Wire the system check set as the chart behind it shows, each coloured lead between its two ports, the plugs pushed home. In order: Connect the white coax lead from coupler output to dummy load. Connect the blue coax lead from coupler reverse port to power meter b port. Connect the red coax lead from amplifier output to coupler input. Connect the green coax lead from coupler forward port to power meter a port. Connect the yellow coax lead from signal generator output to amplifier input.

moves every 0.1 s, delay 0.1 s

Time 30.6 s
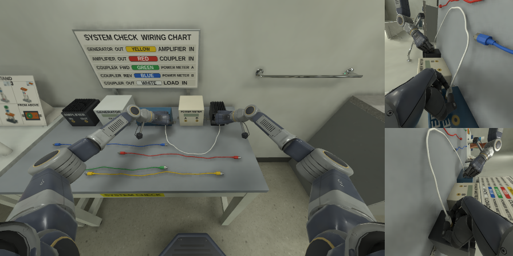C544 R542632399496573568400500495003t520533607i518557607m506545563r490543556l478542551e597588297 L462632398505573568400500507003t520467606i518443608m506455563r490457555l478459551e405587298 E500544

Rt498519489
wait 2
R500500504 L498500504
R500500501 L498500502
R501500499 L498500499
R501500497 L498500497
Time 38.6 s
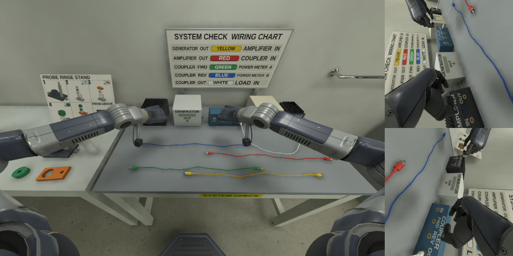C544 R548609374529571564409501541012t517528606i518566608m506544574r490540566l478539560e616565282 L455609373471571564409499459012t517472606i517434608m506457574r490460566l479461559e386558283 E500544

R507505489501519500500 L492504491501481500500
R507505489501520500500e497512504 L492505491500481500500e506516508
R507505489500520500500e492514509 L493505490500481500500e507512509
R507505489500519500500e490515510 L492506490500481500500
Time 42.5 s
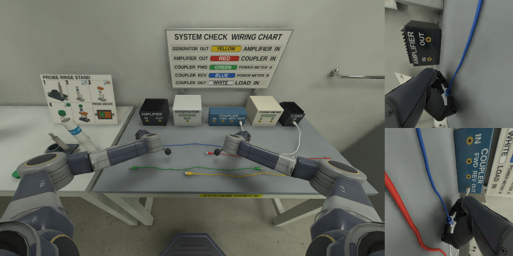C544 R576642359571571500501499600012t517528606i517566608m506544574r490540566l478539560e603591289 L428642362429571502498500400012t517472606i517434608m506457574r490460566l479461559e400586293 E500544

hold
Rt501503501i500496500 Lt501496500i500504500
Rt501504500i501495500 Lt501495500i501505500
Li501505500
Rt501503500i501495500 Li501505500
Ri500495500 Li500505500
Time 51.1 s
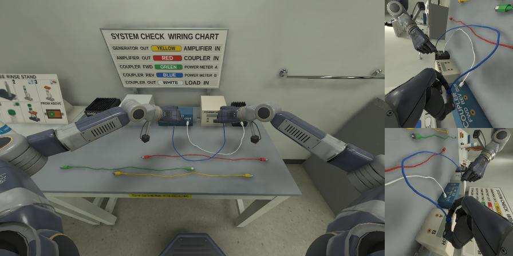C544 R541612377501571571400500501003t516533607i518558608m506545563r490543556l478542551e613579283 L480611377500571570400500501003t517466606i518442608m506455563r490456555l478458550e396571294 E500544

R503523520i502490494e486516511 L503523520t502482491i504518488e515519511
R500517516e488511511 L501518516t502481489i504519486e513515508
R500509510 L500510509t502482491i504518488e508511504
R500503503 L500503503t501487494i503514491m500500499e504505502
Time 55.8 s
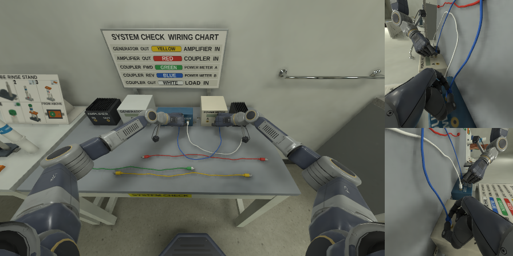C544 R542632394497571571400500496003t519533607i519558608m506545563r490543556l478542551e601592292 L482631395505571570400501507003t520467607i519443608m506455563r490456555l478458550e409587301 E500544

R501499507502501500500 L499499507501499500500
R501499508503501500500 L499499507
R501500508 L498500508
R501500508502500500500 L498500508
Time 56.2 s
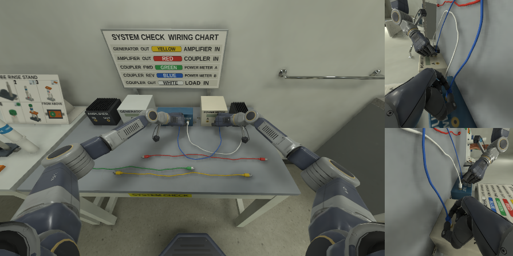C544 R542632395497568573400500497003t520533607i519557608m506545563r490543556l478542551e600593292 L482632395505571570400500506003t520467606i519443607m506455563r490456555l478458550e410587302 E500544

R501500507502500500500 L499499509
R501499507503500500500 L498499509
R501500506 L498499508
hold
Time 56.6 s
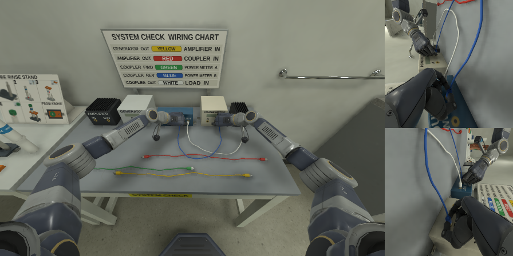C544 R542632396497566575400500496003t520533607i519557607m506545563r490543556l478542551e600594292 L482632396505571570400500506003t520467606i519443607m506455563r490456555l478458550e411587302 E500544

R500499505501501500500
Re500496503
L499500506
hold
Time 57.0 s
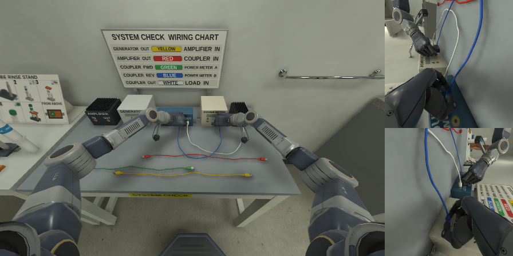C544 R542631397497566575400500497003t520533607i519557608m506545563r490543556l478542551e600593292 L482631396505571570400500506003t521467606i519443607m506455563r490456555l478458550e411587302 E500544

Lt499480489i504518488
R501500503 L499500504
R501500501 L499499501
R500500499 L499499499
R500500497 L499499497e497496500
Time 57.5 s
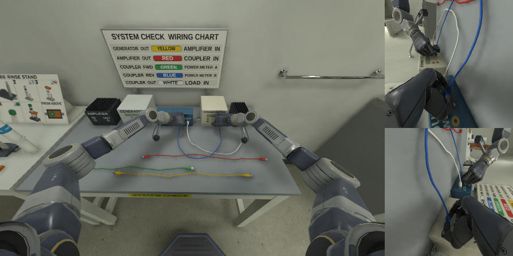C544 R542631396497566575400500497003t520533607i519557608m506545563r490543556l478542551e601593291 L482631396504571571400500506003t520467607i518443607m506455563r490456555l478458550e410587301 E500544

Rt499520488
Rt498518490i503483489 Lt499482489i504517489
R500499498t499519489i504482488 Lt498486492i503513492m500500499
R500499498t499515492i503486491m500500499l500500499 Lt497490495i502509495
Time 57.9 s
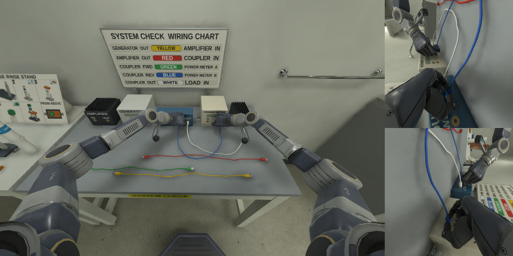C544 R542631395498566575400500497003t518533607i519557608m506545563r490543556l478542551e601593289 L482631395504571571400500506003t520467607i518443608m506455563r490456555l478458550e409585300 E500544

Rt498510494i502489493m500501499r500501499
Rt498509495i502490494
L499499498t499491495
Rt499509495
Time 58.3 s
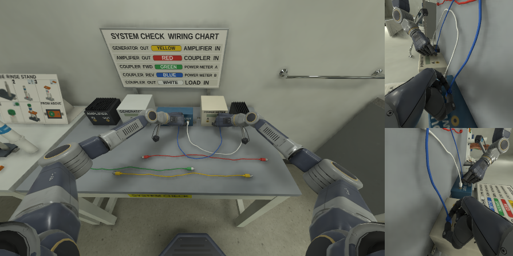C544 R542631395498566575400500497003t517533607i518558608m506546562r490544555l478542550e601593289 L482631394504571571400500506003t518467607i519442608m506455562r490456555l478458550e409585300 E500544

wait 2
Rt500505498i501495497 Lt500495498i501505497
Rt499500500i500499500 Lt501500500i500501500
Rt500498500i500501500 Lt500502500i500499500
Rt500497500i500503500 Lt500503501i500497500
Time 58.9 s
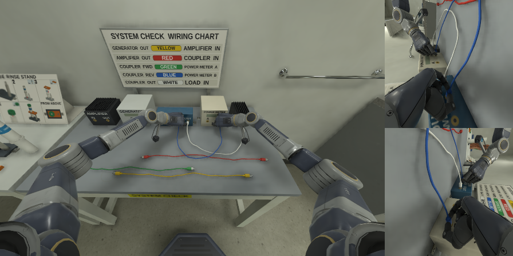C544 R542631394498566575400500497004t517533607i518558609m506546562r490544555l478542550e601593289 L482631394504570571400500506004t518467607i519442609m506455562r490456555l478458550e409586300 E500544

Rt500496500i499504500 Lt500504501i500496500
Rt500493500i499509499m500499503r500498502l500499501 Lt499507499i499491499m500501503r500501502l500501501
Rt500496500i499507500m500499506r500499503l500499503 Lt500504499i499493499m500501506r500504504l501502505
Rt500499499m500500507r500498507l501498506 Li499496499r500501505l500501504
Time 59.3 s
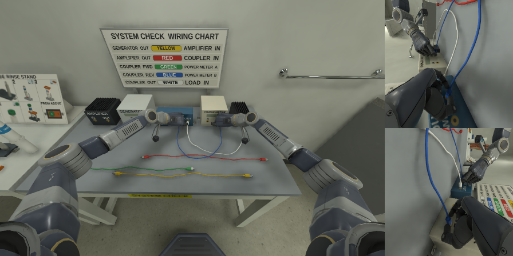C544 R542631395498566575400500497014t517526607i517565608m506545564r490543556l477541551e601593289 L482631394504571571400500506013t517473607i518435608m506456564r490457557l478459551e409585300 E500544

Ri500501500m500500506r500499504l501499504 Lt500499500m500500506r500501503l501502504
Rm500499505r500498506 Lm500500506r500499504l500501504
R500496498m500499504r500499505l501500502 L500496498m500500506r500500504l501501504
R500490495m500499503r500499503 L500490495l500500503
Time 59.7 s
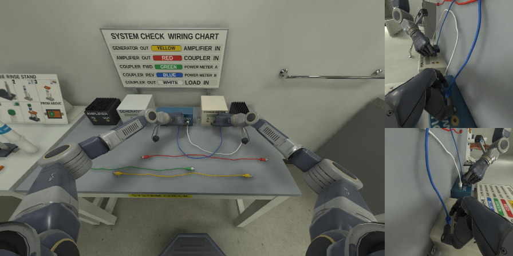C544 R542631395498566575400500497014t517527606i517567608m506544572r490541563l478540555e601593289 L482631394504571571400500506014t517473607i518433608m506456572r490459562l478461557e409585300 E500544

R500484492r500500502 L500484492r500500502
R500480490m500500501l500500502 L500479490l500500501
R500474487499501500500e511483498 L500474487r500501501e490481498
R499469483498501500500e514477497 L500469483500499500500r500501501
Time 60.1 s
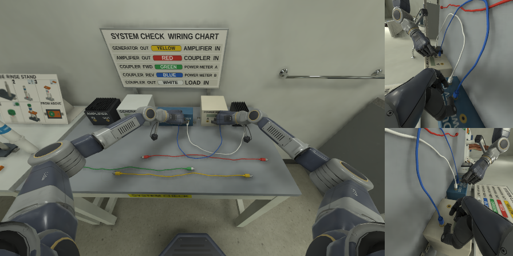C544 R542624391498566575400500497014t517527606i517567608m506544574r490540566l478540558e604590288 L482624391504570571400500506014t517473607i518433608m506456574r490459565l478461559e406582299 E500544

R500466480497502500500l501500501 L500466480500498500500
R500465479496502500500 L500465478500497500500
R499468481497502500500 L500469480
R499475485498502500500 L500476484500499500500e492480495
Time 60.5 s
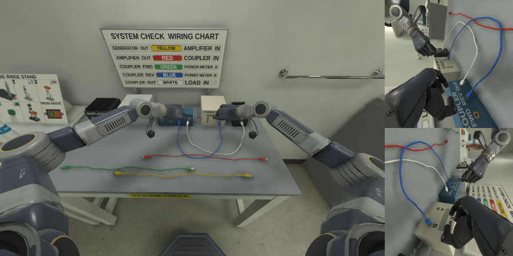C544 R542610383500569572400500500014t517527606i517567608m506544574r490540566l479540559e611580286 L482609383502570571400500502014t517473607i518433608m506456574r490460566l479461560e399570297 E500544

R499483490498501500500e504486499 L500484490500499500500
R499491495e501490501 L500491495
L500496498
R500499498
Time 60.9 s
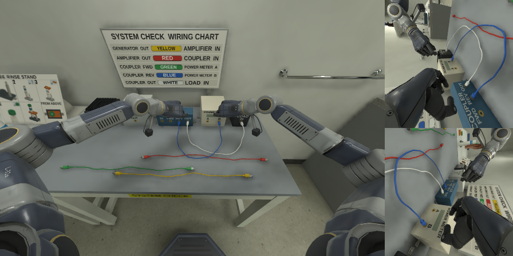C544 R542604380501571571400500501014t517527606i517567608m506544574r490540566l479540559e613574284 L482604379501570571400500501014t517473607i518433608m506456574r490460566l479461560e397563295 E500544

hold
R500499499
hold
B498496500
B493486500
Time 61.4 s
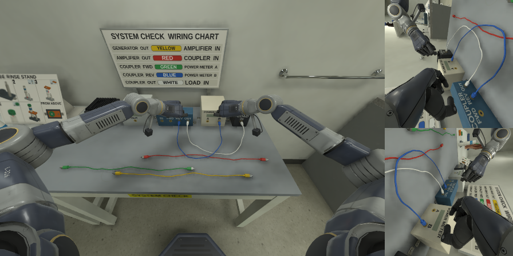C544 R542604380501571571400500501014t517527606i517567608m506544574r490540566l479540559e613574284 L482604379501570571400500501014t517473607i518433608m506456574r490460566l479461560e397563295 E500544

B487473501
L505497496500500501500 B484467501
B486471500
B492483499
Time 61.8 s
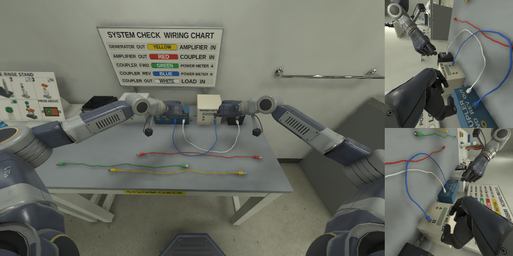C544 R542604380501571571400500501014t517527606i517567608m506544574r490540566l479540559e615574283 L482603379501570571400500502014t517473607i518433608m506456574r490460566l479461560e398563295 E500544

hold
hold
hold
hold
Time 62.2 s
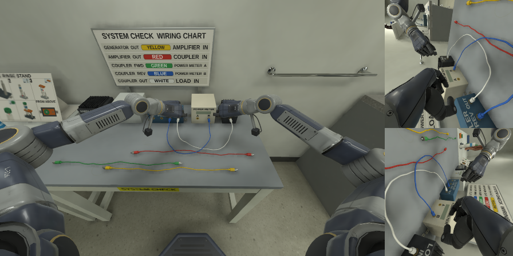C544 R541604380501571571400500501014t517527606i517567608m506544574r490540566l479540559e613574285 L481604380501571571400500501014t517473607i518433608m506456574r490460566l479461560e396563295 E500544

hold
hold
hold
hold
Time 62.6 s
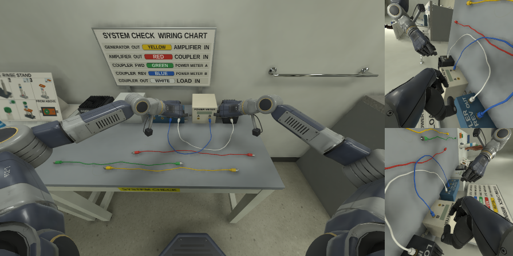C544 R542604380501571571400500501014t517527606i517567608m506544574r490540566l479540559e613574285 L481603379501571571400500501014t517473607i518433608m506456574r490460566l479461560e396563295 E500544

hold
R502501493500506500500t500501500i500499499 L495501494500494500500t500499500i500501500
R505503488500512500500t500502500i500497499r500500499 L490503489500488500500t500498499i500502499m500500499l500500499
R507504484500516500500t501500500i500499500r500500501 L487504484500485500500t500500499i499500500m499500500l501500500
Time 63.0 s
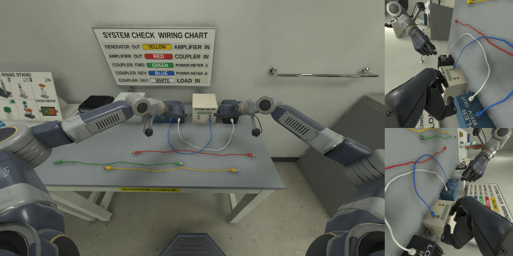C544 R542604379503571570400500505013t517527606i517567608m506544574r490540566l479540559e614573283 L481604378498571571400500498013t517473607i518433608m506456574r490460566l479461560e396561294 E500544

R507505482500518500500t500502499i500498499m500500499r500500499 L485506483500483500500t501500500i500501500
R506506481500518500500t500500501i500501500m500500501r500500501 L485506483500482500500t500500501i500500501m500500501
R506506482500518500500t500500501m500500501 L485506484500481500500
R507507483500519500500i500501501 L484505485501480500500
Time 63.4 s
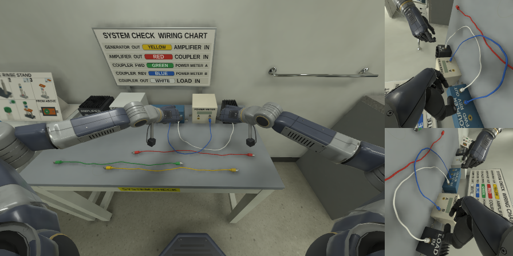C544 R546607371523571567405500532011t517529606i517566607m506544574r490540566l479540559e618569279 L473607371479571567404499471012t518472607i518434608m506456574r490460566l479461559e392560291 E500544

R508506484500520500500t500499500 L484506485501481500500
R508505483500519500500r500500499 L484505484500481500500
R508505483500519500500 L484505484500481500500t500500499
R508505483501519500500 L484506484500481500500
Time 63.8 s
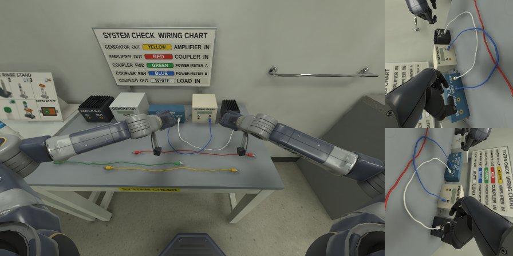C544 R550610364539571559416500555012t517528607i518567608m506544575r490540567l479540559e617575278 L466609365463571560415500448012t517472607i517434608m506456575r490460566l479461559e392566290 E500544

R507505484500519500500 L484506485500481500500e505506505
R507506484500519499500 L484506485500481500500
R508506484500519499500e490506512 L484506485500482501500
R508506483500519500500e489505512 L484506484500482501500
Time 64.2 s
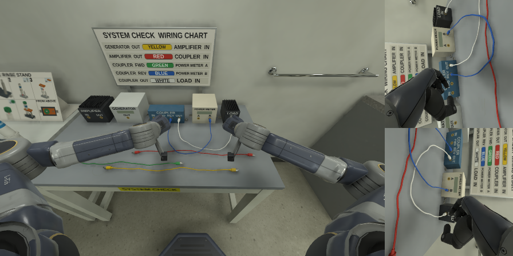C544 R554612357554571546435499576013t517528607i518566608m506544575r490540566l479540559e614581281 L458612359448571547433501426012t517472606i517434608m506456575r490460566l479461559e393570291 E500544

R508505483500519500500 L484506484500481500500
R508506483499519499500 L484506485500481500500
R508506484499519499500 L483506485500481501500
R509506484500519499500 L483506486500482501500
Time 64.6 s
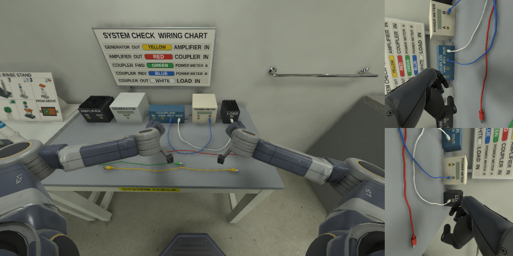C544 R558615350564571529460499591013t517528607i518566608m506544575r490540566l479540559e610584285 L451615352437571531456501410012t517472606i517434608m506456575r490460566l479461559e396574293 E500544

R509507484500519500500 L483506486500482500500
R511508485500519500500e490507507 L481508486500481500500e504507502
R515510488499518500500 L478510489500482500500
R522515495499514499500 L473516497499487500500
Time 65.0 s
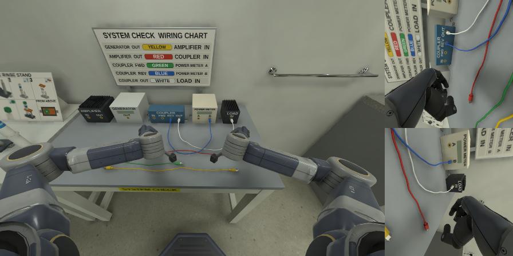C544 R563618342570571510487499599013t517528607i518566608m506544575r490540566l479540559e605589289 L443618345431571513483501402012t517472606i517434608m506456575r490460566l479461559e398578294 E500544

R527520502500509499500 L469520505499491500500
R526518506500505500500 L472518508
R521514507 L480513508
R512508505 L489508505
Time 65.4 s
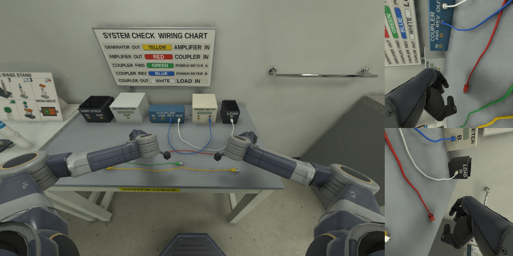C544 R573626342571571498503500600013t517528607i518566608m506544575r490540566l479540559e607592284 L431626346430571502497500400012t517472606i517434608m506456575r490460566l479461559e394581288 E500544

R505503502 Le499497500
L499500500
hold
hold
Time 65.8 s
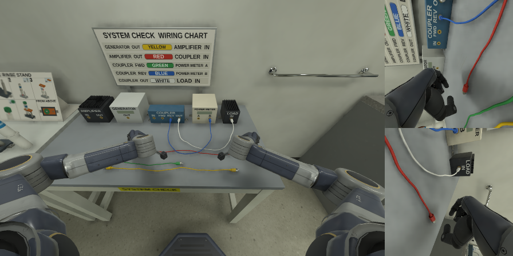C544 R577628344571571498503500600013t517528607i518566608m506544575r490540566l479540559e609592282 L428628347430571502497500400012t517472606i517434608m506456575r490460566l479461559e392580287 E500544

hold
hold
hold
L501500499
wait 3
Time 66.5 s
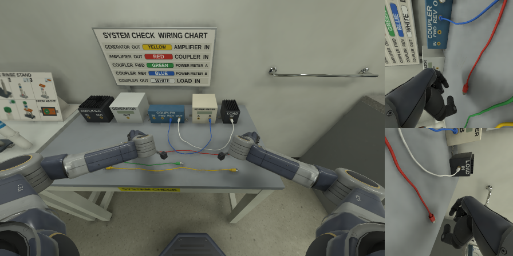C544 R576628344571571498503500600013t517528607i518566608m506544575r490540566l479540559e609592282 L428628347430571502497500400012t517472606i517434608m506456575r490460566l479461559e393581287 E500544

R500509498e499501500 L501509500500494501500
R500519498e497505499 L502518500501489501500
R501525499500501500500e497509497 L502525500501488500500
R500526498e496510497 L501526500500490500500
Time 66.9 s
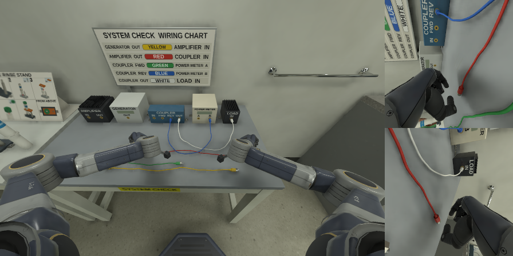C544 R577633344571571498503500600013t517528607i518566608m506544575r490540566l479540559e609593281 L428633347429570495508501400012t517472606i517434608m506456575r490460566l479461559e396584290 E500544

R500522498 L501521499500494500500
R499515498 L500514499
R500507498 L500507499
R500503499500500500500 L500502499
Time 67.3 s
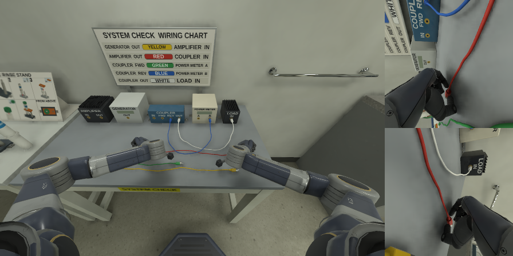C544 R577641343571571498504500600012t517528606i517567608m506544575r490540566l479540559e608597280 L429641347430571490515501401012t517472606i517434608m506456575r490460566l479461559e400589291 E500544

Rt501500500i500499500 L500502499
hold
Rt501504500i500496500 Lt501496501i501504500
Ri501495500 Li501505500
hold
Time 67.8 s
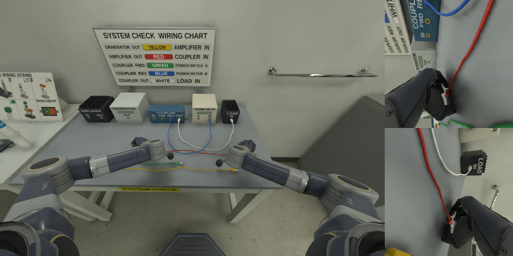C544 R577641344571571498504499600010t517529606i517566607m506544575r490540566l479540559e607597280 L429641348430571490515501401010t517470606i518435608m506456575r490460566l479461559e400590292 E500544

Rt501502500i501495500 Lt501498500i501505500
Lt501498500i501505500
Rt500502501i500496501
Ri500496501 Lt500498500i500505500
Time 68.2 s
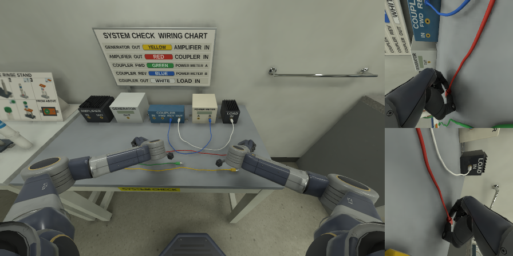C544 R577641344571571498504499600006t517532606i518562607m506544575r490540566l479540559e607597280 L429641348430571490515501401004t517467606i518439607m506456575r490460566l479461559e400590291 E500544

Rt501503500i501496500 Lt501500500
Rt501503500i501495500 Lt501498499i500503499m500500499
Rt501499500i500499500 Lt501493496i501506496m500500497r500500497l500500498
Rt501502498i501496498m500500498r500500499l500500499 Lt502489494i502510494l500500497
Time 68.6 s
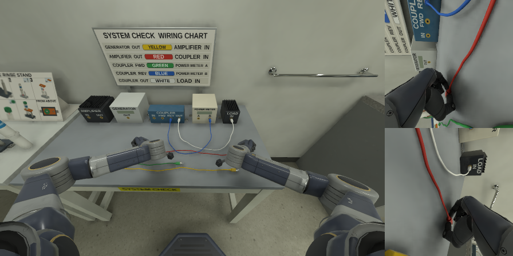C544 R577641344571571498504499600003t517534606i518560608m506544575r490540566l479540559e607597280 L429641348430571490515501401003t517467606i518441607m506456574r490460566l479461559e400590291 E500544

Rt501507496i501492496m500500497r500500497l500500497 Lt502490495m500500497r500500497
R499502498t502510495i502489495m500500497 L501500498i502511495m500500497r500500497l501500497
R499496498m500500497r500500497l501500497 L501495498m500500497r500500497
R498489496t502510495i502489495m500500497r500500497 L501488497m500500497r500500497l501499498
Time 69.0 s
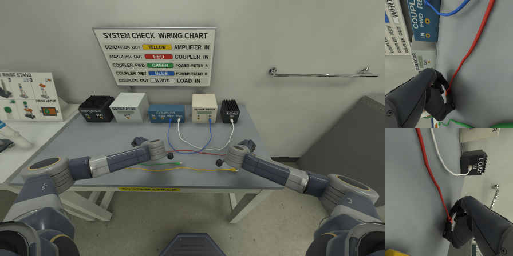C544 R577641344571571498504500600002t517534606i518559607m507544572r490540563l479540557e607597280 L429641347430571490515500401002t518466606i518441607m506456570r490460561l479461556e400589291 E500544

R499484490t501509496i502491496m500500497l501501498 L501483489t501491496i502509495m500500497r500500497l500500498
R499484481t500506497i501494497m500500497r500500497l500500498 L501484479t500495498i501506498m500500497l500500498
R498487474t500504498i501495498m500500497l500500498 L501487471t500496498i501505498m500500497r500499497l500500498e493497494
R498489472m500500497r500501497l500500498 L502487469t500495498m500500497e494497495
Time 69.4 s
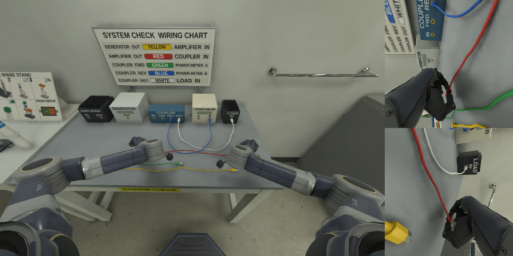C544 R576635338571571498503500600002t517534606i518559608m507544568r490540560l479540554e609596279 L429635341430571490515501401002t518466606i518441608m506456566r491460558l479461553e398588290 E500544

R497482476t501505498m500500497l500501498 L503478477i501505497r499499499l500499499e497494499
R495472483t501507497i501494497m500500497r500501498 L506467487t500494497i501506496m500499498r499499499e499484507
R492466492500498500500t501508496i501493496m500501498r500501498l500501499 L509462496499504500500t500493497i501507496e502475512
R490464500500495500500t500509496i501492496m500501498l500501499 L513464503499509500500t501492496i502509495r500498499l500499499e502476511
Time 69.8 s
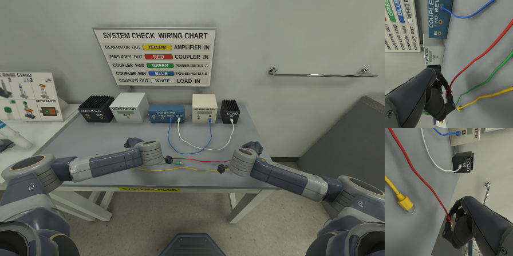C544 R574626329571571498503500600002t518534606i519559608m507544564r490541557l479541552e611595277 L431624333430571491514501401003t518466606i518441608m506456563r490459557l479460552e396584290 E500544

R488469506500490499500t500508496i501493496r499501499 L514473506500514501500t500493497i501508496e500481506
R487477508500485499500t500505498i501496498r499501499 L514482508500517501500t500496498i501505497l500499499e496485501
R487484509500483500500r499502499 L513487508500518500500e495487497
R487488510500483500500i501495497 L513489508500518499500t500495498
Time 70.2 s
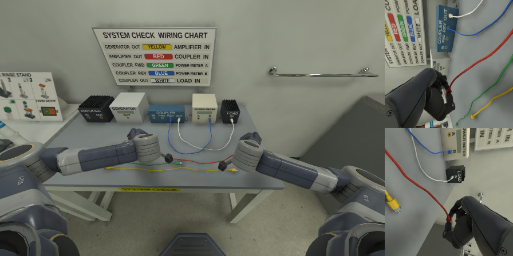C544 R569614332570570511485500599003t517534606i518559608m507545562r490542556l478542551e611589281 L437613337429570506492500400003t517466606i518441608m506455563r490457556l478459551e396575292 E500544

R487490511500483500500r500501500 L513490509500518500500t500496498
R487490511500482500500e509489493 L513491509500519500500
R488490510500482501500t501506497i501494497e510488491 L513490509500519500500t500494497i501507496
R488490510500483501500t501508496i501493496 L513490508500519499500t500495498i501505497
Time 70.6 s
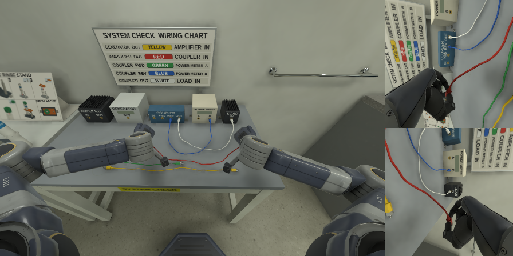C544 R563610338565570528460500592003t517534606i518559608m507545562r490543556l478542551e614584280 L443609342433570525465499406003t517466606i518441608m506455563r490457556l478458551e392571289 E500544

R489490510500483500500i502492496 L512490509500519499500t500494497i501507496
R488489510501482500500t501510495i502490495 L512490509500518500500t501493497i502508496e488492487
R488490510500482501500t501511494i502489494 L512490509501518500500t501492496i502509495e489490487
R489490511500482501500 L512490509501519499500t501491496i502510495
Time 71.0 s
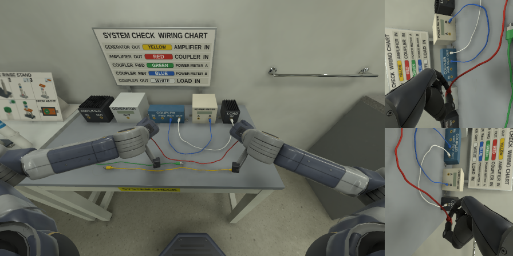C544 R557605344556570544437500578003t517534606i519559608m507545562r490543556l478542551e618581276 L449605347443570542440499420003t517466606i519441608m506455563r490457556l478458551e388568284 E500544

R489490511500483500500t502512494 L512490509500519499500t501489495i501511494
R489490511500483500500 L512490509500518500500
R489490511500482501500 L512490510500518500500t501488494i502512493
R489490511501482501500 L512491510500519499500
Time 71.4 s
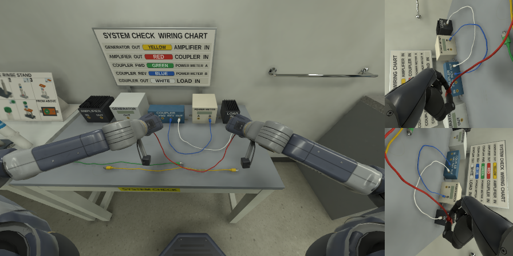C544 R552601350542571557419501559003t517534606i518559608m507545562r490543556l478542551e620577273 L455601352457570557420500440003t517466606i518441608m506455563r490457556l478458551e384564279 E500544

R489490511501482500500 L511490509500519499500
R488489511500482500500e501484502 L511490509500519500500
R488489511500483500500e500484504 L512490510500519500500
R489490511500483501500 L512491510500519500500
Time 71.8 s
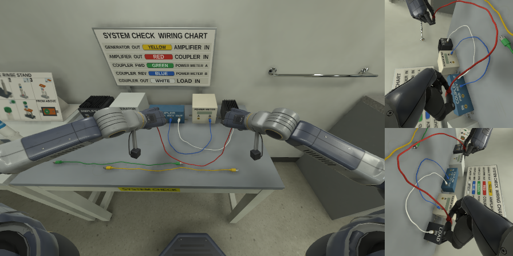C544 R546597355526571566407501536003t517534606i518559608m507545562r490543556l478542551e622572272 L461597357475570566406500465003t517466606i518441608m506455563r490457556l478458551e382559276 E500544

R490490511500482501500 L511490510500519500500
R490490511500482500500 L511490510500518500500
R490490510500484500500 L511491509500516499500
R491493508500487500500 L509493508500514499500
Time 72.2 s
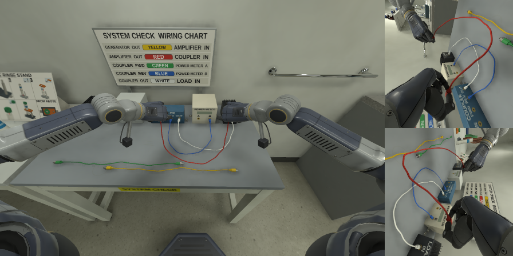C544 R541593361508571570401500510003t517534606i518559608m507545562r490543556l478542551e621569274 L467593362493570571400500491003t517466606i518441608m506455563r490457556l478458551e383555277 E500544

R495496505501493500500 L505496504500509500500
Rt501508497i502492496 Lt501492496i502509495
Rt500505498i501494497 Lt501493497i502508496
R500499498500500500500 Lt500495498i501506497
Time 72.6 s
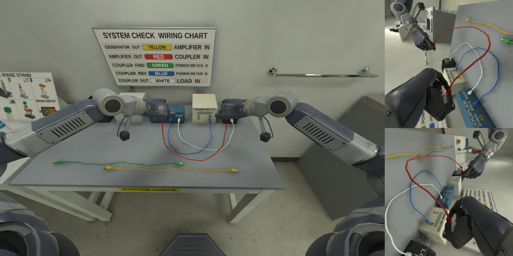C544 R539592363501570571400500501003t517534606i519559608m507545562r490543556l478542551e619570277 L469592364501571571400500501003t517466606i518442608m506455563r490457556l478458551e385559280 E500544

hold
Lt501495498
hold
R501500499 L499500499
